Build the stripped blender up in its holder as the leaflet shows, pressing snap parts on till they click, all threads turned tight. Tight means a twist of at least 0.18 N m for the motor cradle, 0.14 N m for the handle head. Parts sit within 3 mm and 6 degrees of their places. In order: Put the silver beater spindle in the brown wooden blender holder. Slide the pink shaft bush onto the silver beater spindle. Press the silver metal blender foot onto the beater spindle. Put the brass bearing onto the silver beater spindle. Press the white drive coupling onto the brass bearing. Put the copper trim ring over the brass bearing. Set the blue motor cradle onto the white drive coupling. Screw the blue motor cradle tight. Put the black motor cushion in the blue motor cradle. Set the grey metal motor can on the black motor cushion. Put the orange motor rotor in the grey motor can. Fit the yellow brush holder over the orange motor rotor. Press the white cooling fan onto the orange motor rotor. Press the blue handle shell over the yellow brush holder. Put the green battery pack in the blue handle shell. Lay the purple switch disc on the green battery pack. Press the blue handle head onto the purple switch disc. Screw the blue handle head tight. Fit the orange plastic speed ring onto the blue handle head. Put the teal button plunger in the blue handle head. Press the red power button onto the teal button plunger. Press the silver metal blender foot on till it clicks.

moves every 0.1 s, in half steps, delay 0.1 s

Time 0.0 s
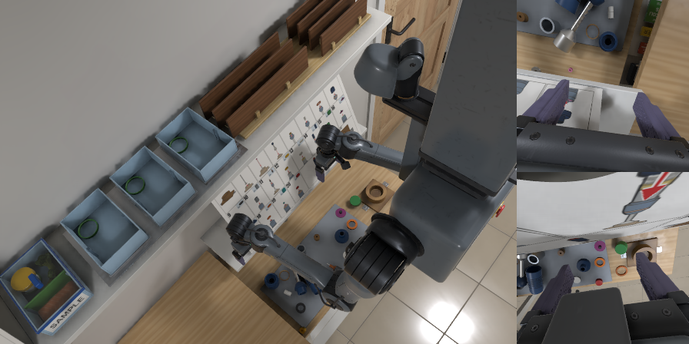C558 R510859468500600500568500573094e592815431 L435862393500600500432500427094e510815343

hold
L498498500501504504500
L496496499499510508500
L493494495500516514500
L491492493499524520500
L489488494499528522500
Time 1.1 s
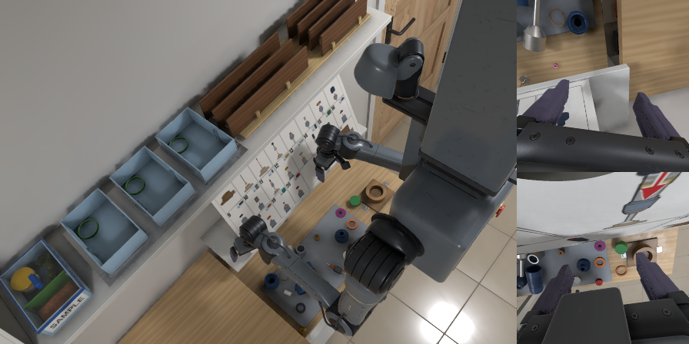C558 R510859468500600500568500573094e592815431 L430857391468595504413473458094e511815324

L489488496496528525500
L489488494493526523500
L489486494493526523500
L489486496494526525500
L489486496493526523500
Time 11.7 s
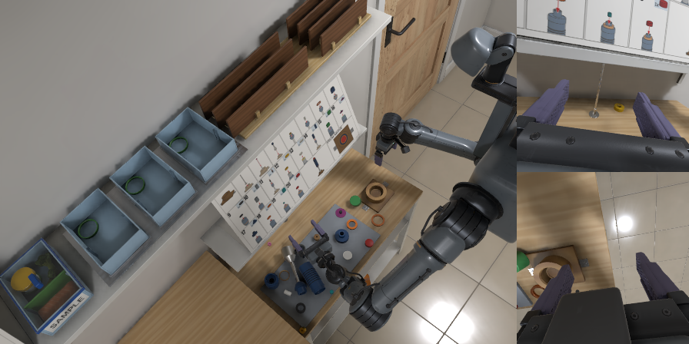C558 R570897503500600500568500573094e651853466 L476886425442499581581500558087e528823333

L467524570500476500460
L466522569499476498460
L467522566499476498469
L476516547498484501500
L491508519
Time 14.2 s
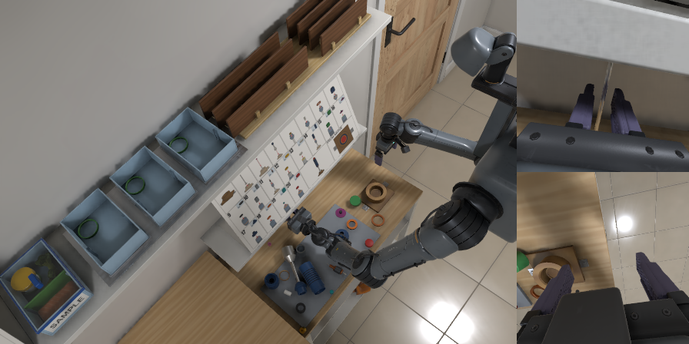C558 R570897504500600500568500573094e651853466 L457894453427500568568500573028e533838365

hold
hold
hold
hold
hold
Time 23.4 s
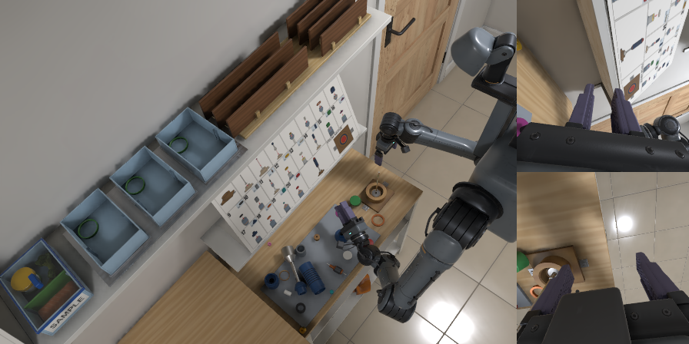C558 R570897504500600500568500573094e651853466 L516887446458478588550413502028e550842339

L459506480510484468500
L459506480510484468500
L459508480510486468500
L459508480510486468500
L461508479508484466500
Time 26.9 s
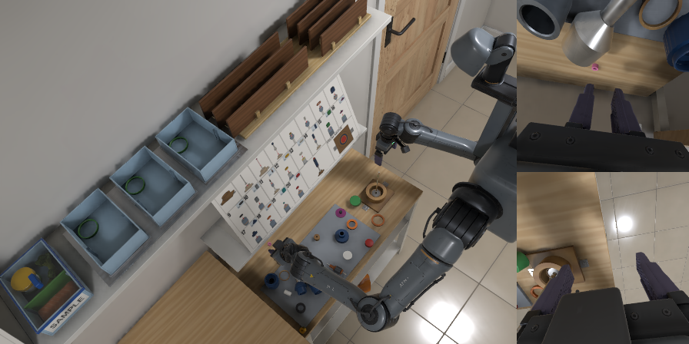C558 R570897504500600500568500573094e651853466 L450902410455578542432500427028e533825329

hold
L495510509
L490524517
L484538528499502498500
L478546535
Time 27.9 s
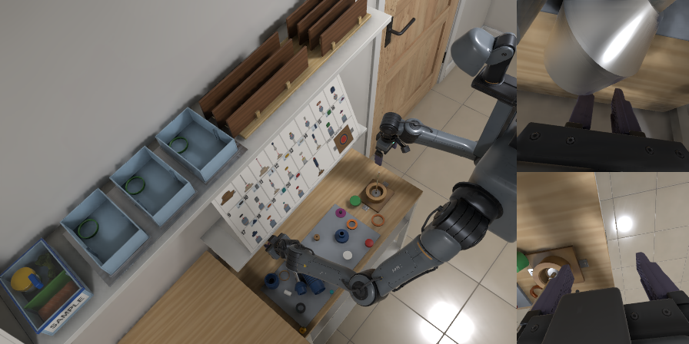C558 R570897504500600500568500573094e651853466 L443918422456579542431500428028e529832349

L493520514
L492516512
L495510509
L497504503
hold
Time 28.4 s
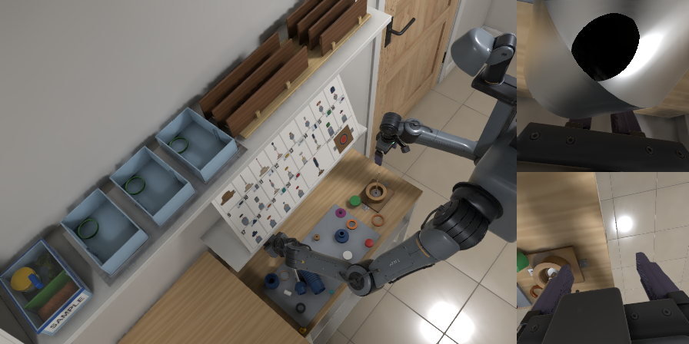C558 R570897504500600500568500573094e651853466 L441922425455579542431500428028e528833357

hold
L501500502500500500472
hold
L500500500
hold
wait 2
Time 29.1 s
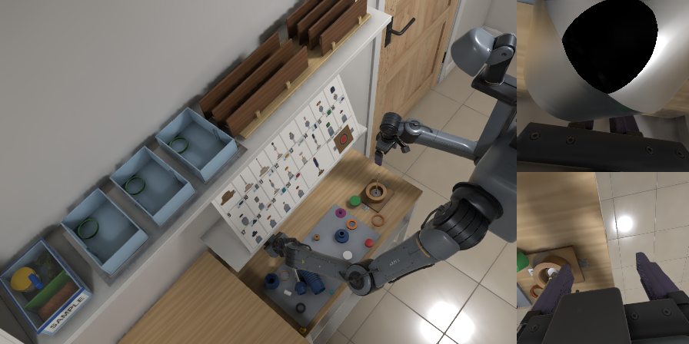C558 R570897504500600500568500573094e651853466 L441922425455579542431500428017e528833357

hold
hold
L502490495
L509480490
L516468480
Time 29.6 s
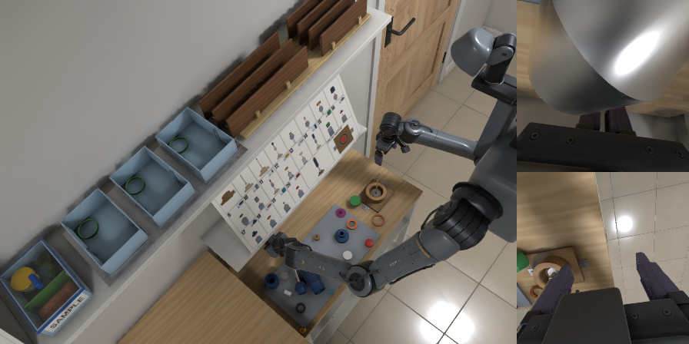C558 R570897504500600500568500573094e651853466 L442920424455579542431500427013e528833356

L520456474
L530446468
L539442464
L547442461
L547440463e512460421
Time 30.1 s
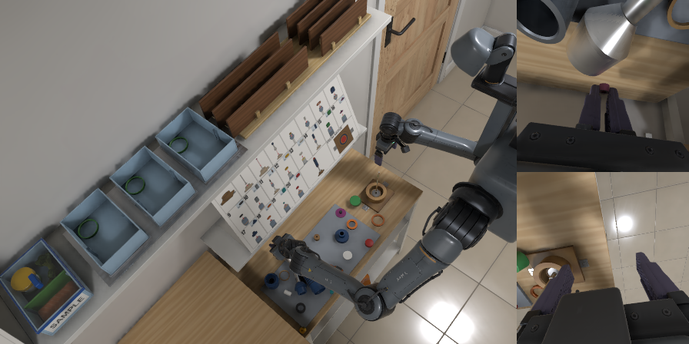C558 R570897504500600500568500573094e651853466 L450907416455579542431500427013e532830338

L553440471500504500500
L562444487500510500500
L576454516500520500500
L586464544502530499500
L589472558501534497500
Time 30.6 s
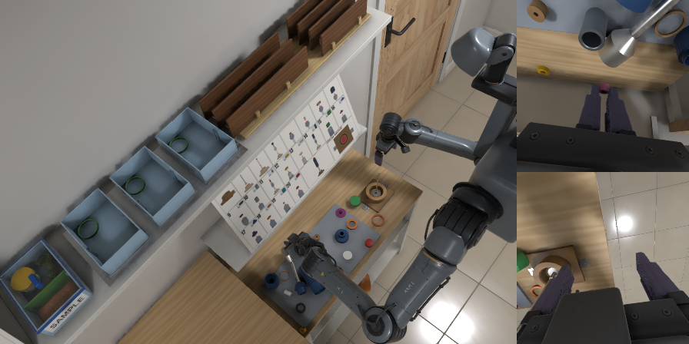C558 R570897503500600500568500573094e651853466 L468892414460579547424499435013e535819320

L591474562499534498500
L591474562500536500500
L591474562500536500500
L591474562502536499500
L591474562502536499500
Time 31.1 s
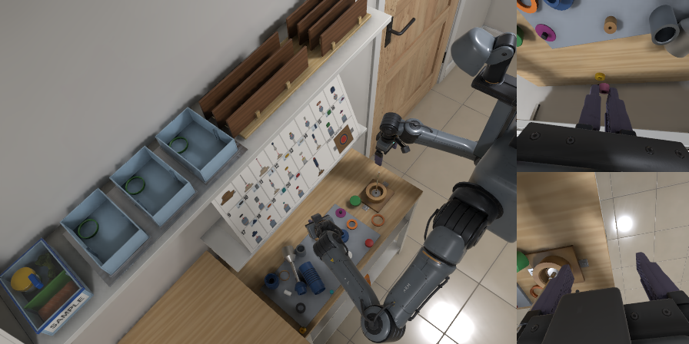C558 R570897504500600500568500573094e651853466 L493885431477579557407499464013e534818320

L591474562499534498500
L591474562499534498500
L591472562500536500500
L592474559500536500500
L591474557500534500500
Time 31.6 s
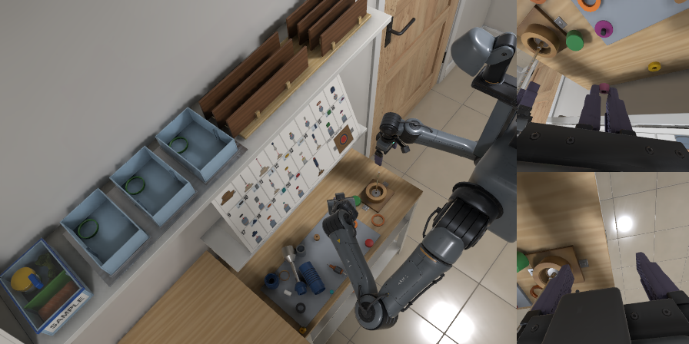C558 R570897504500600500568500573094e651853466 L518877447498579561400500497013e532824329

L591472557499534498500
L589474558499534498500
L590474560500536500500
L591474557500536500500
L588474554499534498500e482504588
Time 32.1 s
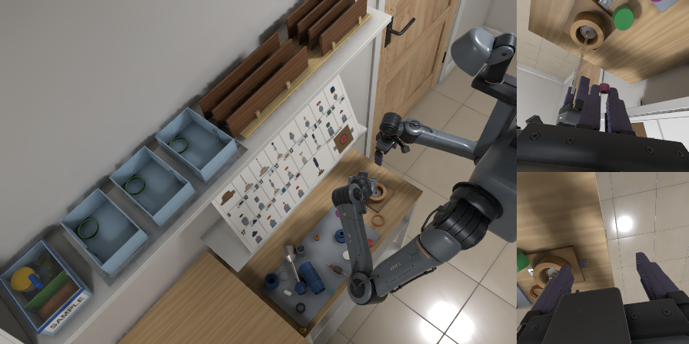C558 R570897504500600500568500573094e651853466 L544870463518579559404500529013e528831348

L571478546499528498500e474488572
L550484531500520500500e476482551
L526492515e487490525
L508498503
hold
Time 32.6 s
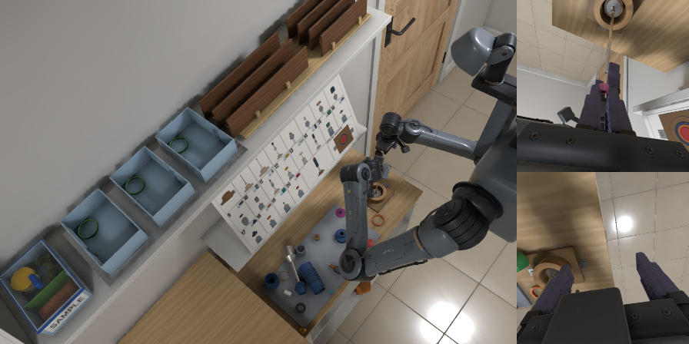C558 R570897504500600500568500573094e651853466 L558866472529579554412500547013e524829365

hold
L498508501
L499518503502500499500
L499524503
L500526500
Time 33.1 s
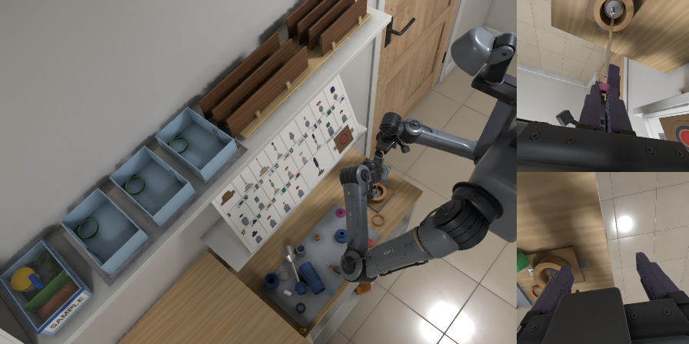C558 R570897504500600500568500573094e651853466 L558868473529579555412500547013e524830365

L500524500
L500520500
L500514500
L500510500
L500506500
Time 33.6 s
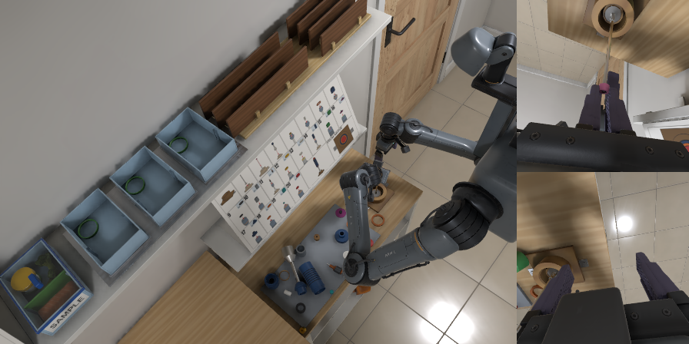C558 R570897504500600500568500573094e651853466 L558874473529578555412500547013e526832363

hold
hold
L500514500
L500528500
L500542500
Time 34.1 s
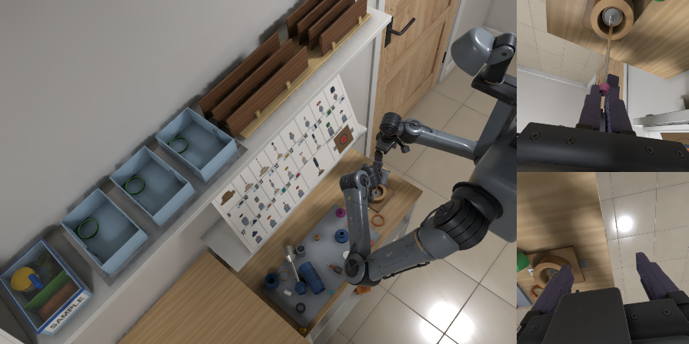C558 R570897504500600500568500573094e651853466 L558876473529579555412500547013e527832362

L500554500
L500560500
L500560500
L500560500
L500558500
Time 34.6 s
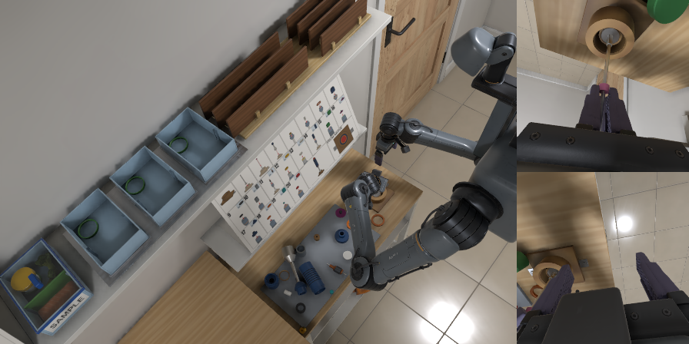C558 R570897504500600500568500573094e651853466 L558892473529579555412500547013e531836360

L500558500
L500558500
L500550500
L500540500
L500526500
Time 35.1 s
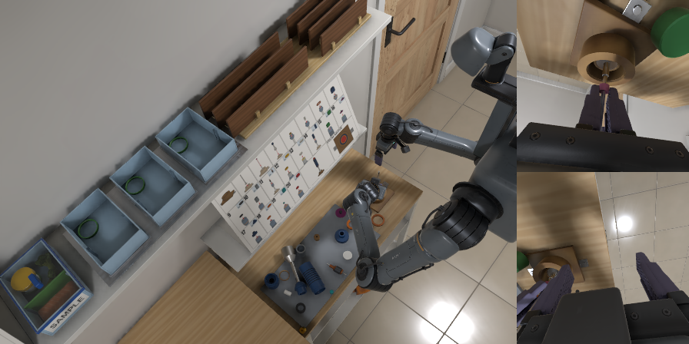C558 R570897504500600500568500573094e651853466 L558907473529578555412500547013e536839361

L500514500
hold
hold
L498500501500500500516
hold
hold
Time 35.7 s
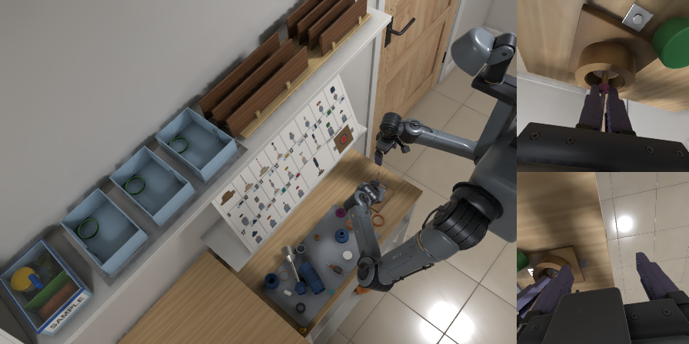C558 R570897504500600500568500573094e651853466 L558909473529578555412500547013e537840361

hold
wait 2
L499500498
L495500487
L487498475
L479498459
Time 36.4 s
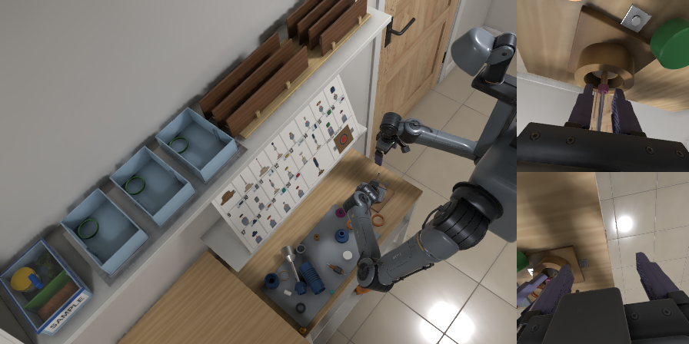C558 R570897504500600500568500573094e651853466 L557909471529578555412500547029e536839358

L474498448
L470498443
L468494444500500500493
L457490440497496497500
L443482437493490494500
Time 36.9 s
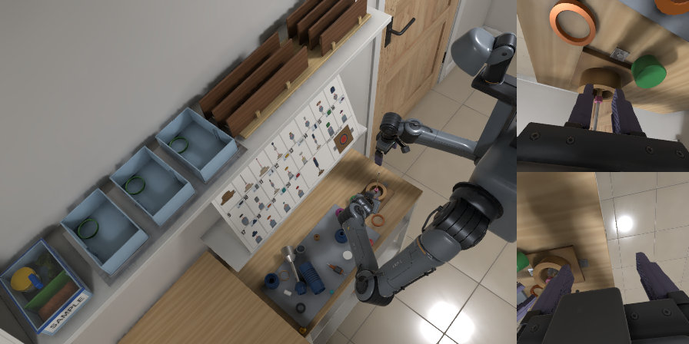C558 R570897504500600500568500573094e651853466 L549908457529579555411500546029e532833345

L434474435490486491500
L429470434489484489500
L427468435489484489500
L429470434489484489500
L429470434489484489500
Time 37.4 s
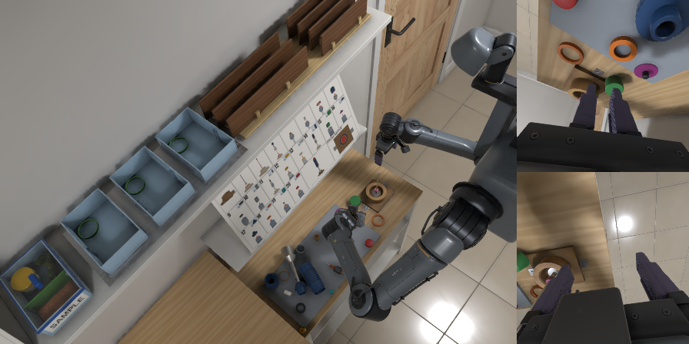C558 R570897504500600500568500573094e651853466 L532901440528581552407511534022e527823335

L428470432487484490500
L427472433487484490500
L427476435489482489500
L427484433489482489500
L426492431489484489500
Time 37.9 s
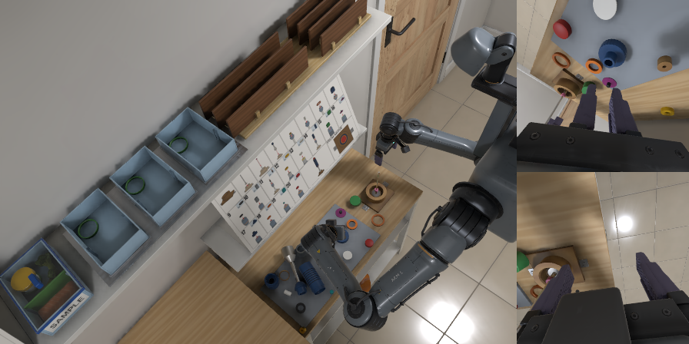C558 R570897504500600500568500573094e651853466 L512893422528584547404523517022e523811327

L424500432489484489500
L426510431487484490500
L426516433487482490500
L426518433487482490500
L426520433487484490500
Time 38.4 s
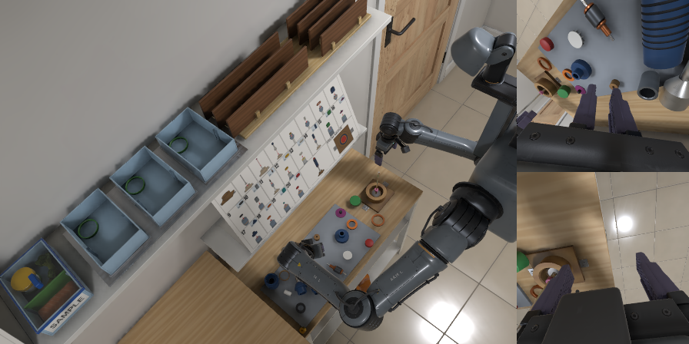C558 R570897504500600500568500573094e651853466 L491894403529586542406533498022e520806327

L428520432487484490500e473496544
L432520435489484489500e467488555
L434518441490486491500e462486570
L444514450491488493500e464488580
L457512459491490495500e470494593
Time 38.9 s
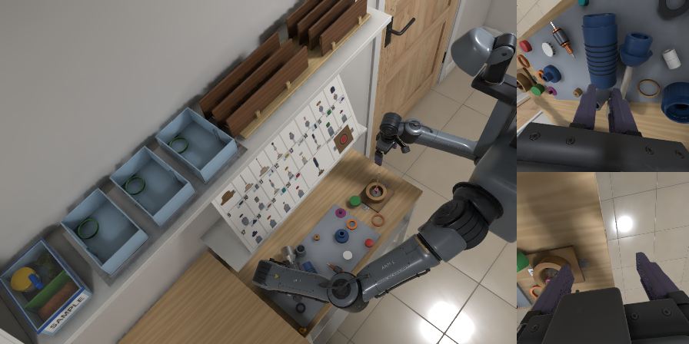C558 R570897503500600500568500573094e651853466 L472899385532587538411541480022e512804341

L471508473e479498580
L485502491e491498541
L497502497498498501500e499502507
Le502502499
hold
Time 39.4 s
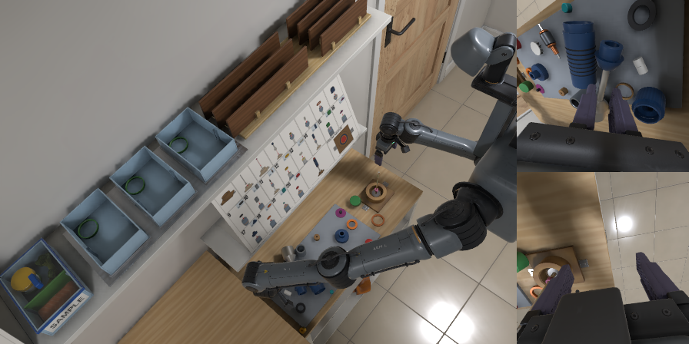C558 R570897504500600500568500573094e651853466 L465901379532587537413543474022e507803356

hold
hold
hold
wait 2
L505514502e503506497
L510532509e505510496
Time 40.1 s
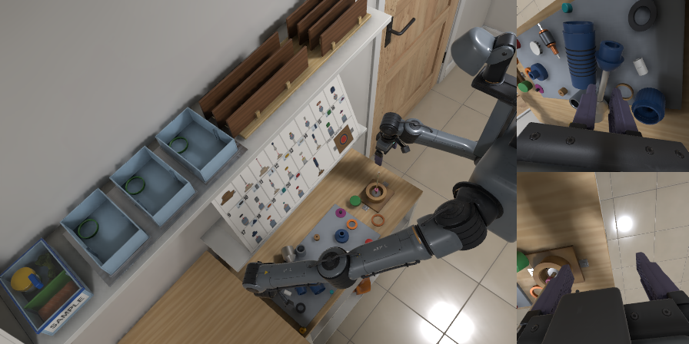C558 R570897504500600500568500573094e651853466 L466901379532587537413542474022e508803356

L518548516e507516501
L519556520e508524514
L515548515e509526522
L509534511e507520521
L505522507e504514516
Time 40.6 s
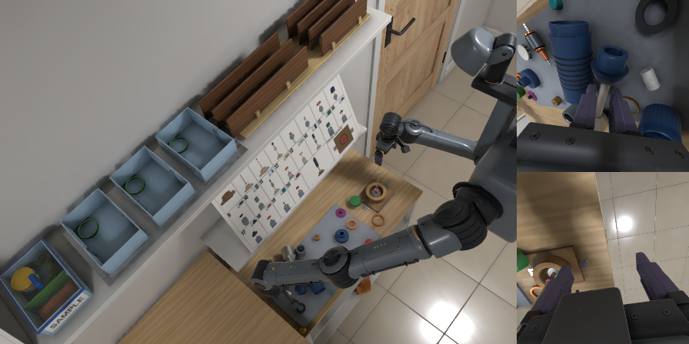C558 R570897504500600500568500573094e651853466 L470913383532587537413543474022e509809358

L504514505501502502500e505510511
L501508502e502504506
Le501500502
hold
L500500500500500500478
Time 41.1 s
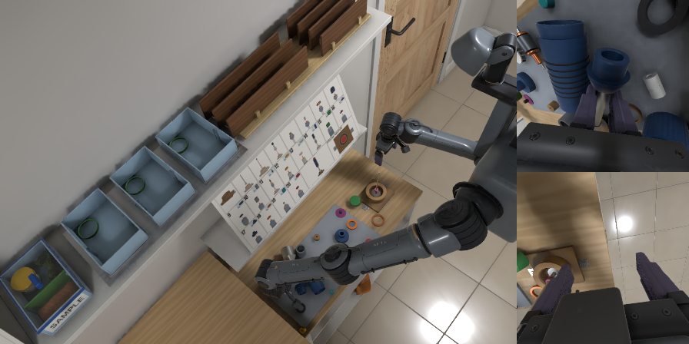C558 R570897504500600500568500573094e651853466 L471916384532587537413542475022e510811361

hold
hold
hold
hold
hold
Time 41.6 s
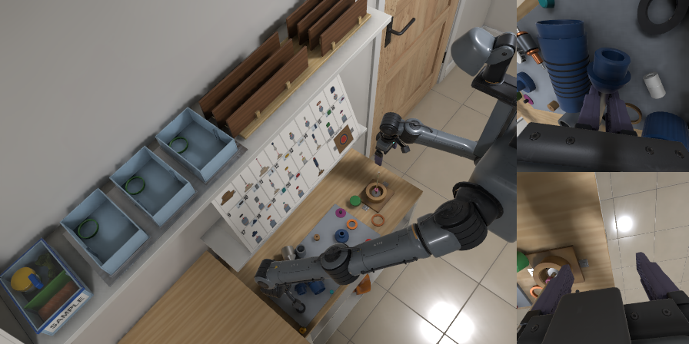C558 R570897504500600500568500573094e651853466 L471916384532587537413542475015e510811361

L500488500
L500474500
L499456498e495468431
L500444500e499460420
L503444507505504507500
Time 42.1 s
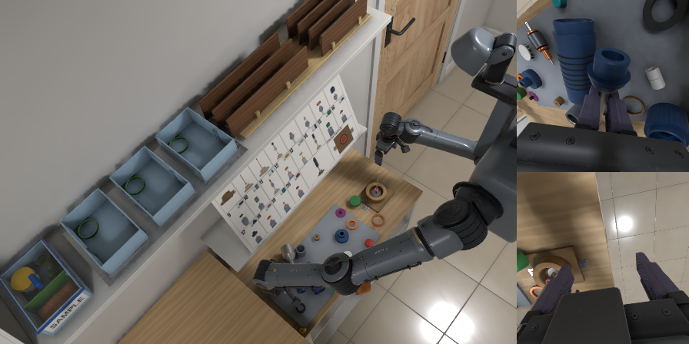C558 R570897504500600500568500573094e651853466 L471910384531588536413542475015e510807352

L511452515508512514500
L515462520510518520500
L514472524513520525500
L516478528513522527500
L518480527513522527500
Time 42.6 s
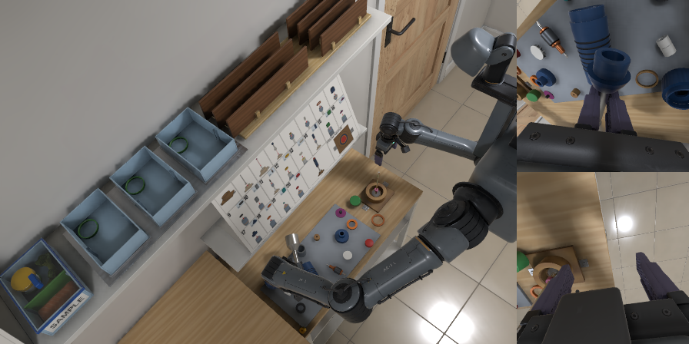C558 R570897504500600500568500573094e651853466 L474899389521589539404527490015e513798331

L518480527515522526500
L519480525515522526500
L518480527513522525500
L518478527513522525500
L518478527513522527500
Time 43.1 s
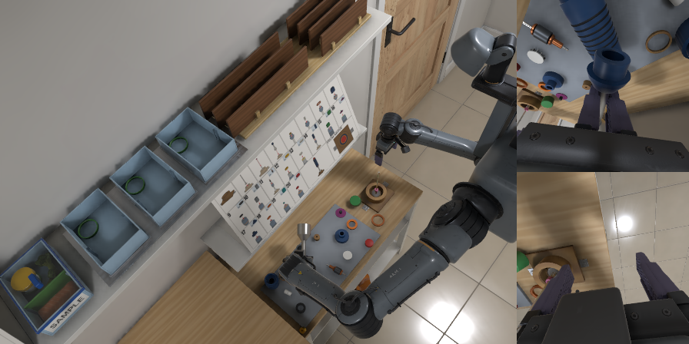C558 R570897504500600500568500573094e651853466 L479894396508588548401502513015e518790321

L519480525513522527500
L519480525513522527500
L518478527515522526500
L518478527515522526500
L518478527513522527500
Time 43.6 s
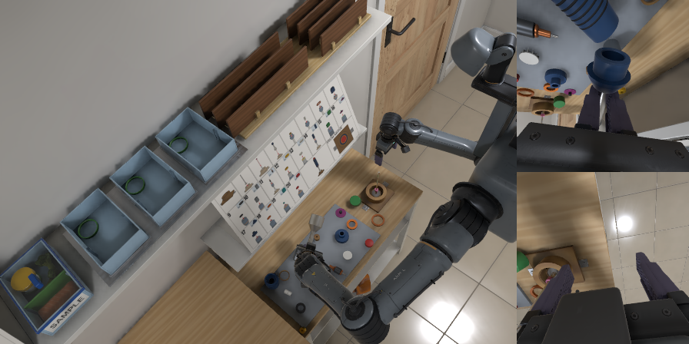C558 R570897504500600500568500573094e651853466 L484888404498581558409474532015e520785315

L520478526513522525500
L520478526513520525500
L520478526513520527500
L520478526513522527500
L520478526513522527500
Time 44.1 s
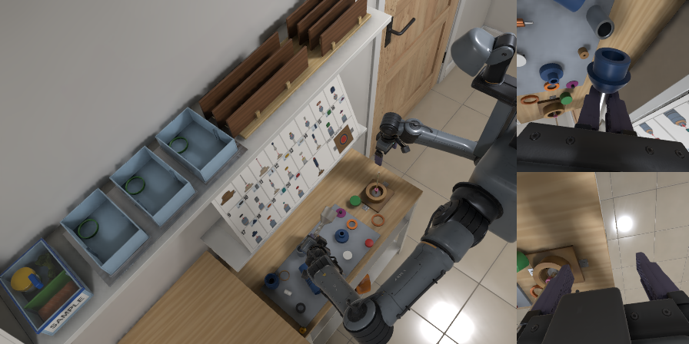C558 R570897504500600500568500573094e651853466 L490882411491572569427448545015e522781313

L521478528513522527500
L521476528513522527500
L522476528513522525500
L522478526513522525500
L522478528515522526500
